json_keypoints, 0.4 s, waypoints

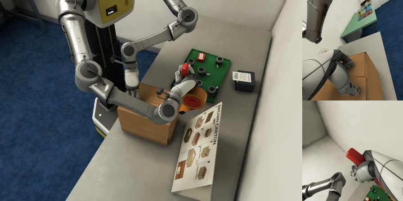R 636 -88 1284, -78 63 1, 61 75 26, 0, tips 23 69 116, 22 44 72, 5 41 71, -10 38 67. L 437 -222 1029, 1 0 -100, -80 60 -1, 68, tips 12 -9 134, 24 -93 135, 6 -94 135, -11 -94 131. Base. Camera 1044 -687 1992, -42 42 -80, 72 69 -1
{"right": {"points": [728.9, -163.6, 1283.0, 629.8, -95.3, 1281.3, 642.0, -80.3, 1286.5], "thumb": [23.2, 68.7, 115.8], "index": [21.8, 43.8, 72.2], "middle": [4.7, 40.9, 70.8], "ring": [-10.0, 38.0, 66.6]}, "left": {"points": [436.0, -221.1, 1148.8, 401.8, -195.0, 1028.4, 472.4, -248.4, 1029.3], "thumb": [11.7, -8.7, 133.7], "index": [24.5, -93.4, 135.3], "middle": [6.4, -93.5, 135.3], "ring": [-11.2, -94.2, 131.1]}, "base": [0.0, 0.0, 0.000]}

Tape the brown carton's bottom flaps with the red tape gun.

{"right": {"points": [739.4, -143.3, 1200.3, 641.5, -73.2, 1202.6, 654.3, -58.4, 1206.8], "thumb": [29.3, 92.3, 94.3], "index": [20.8, 44.5, 65.0], "middle": [4.9, 43.9, 67.0], "ring": [-9.4, 39.2, 57.9]}, "left": {"points": [437.9, -219.8, 1138.7, 402.1, -193.0, 1018.7, 473.9, -246.5, 1018.8], "thumb": [11.7, -10.6, 134.0], "index": [25.2, -93.6, 135.4], "middle": [5.5, -98.2, 137.2], "ring": [-11.2, -94.4, 131.1]}, "base": [0.0, -0.2, 0.000]}
